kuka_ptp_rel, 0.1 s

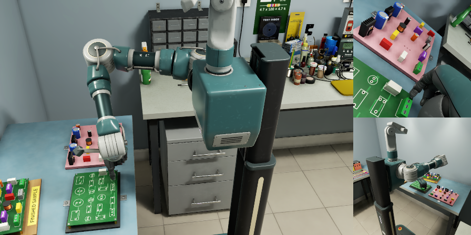R joints 95 16 -121 114 -93 98 9, 388 -70 42, 2 0 -100, -1 -100 0, 23, tips 15 20 124, 15 73 126, 6 43 73, -10 40 63, -22 39 57. Torso joints 666. Base. Camera 295 856 885, -12 -82 -56, -99 14 0

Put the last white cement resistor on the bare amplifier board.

PTP_REL {A1 0.77, A2 0.71, A3 0.32, A4 0.54, A5 0.42, A6 0.35, A7 -0.46}
GRIP(14.5)
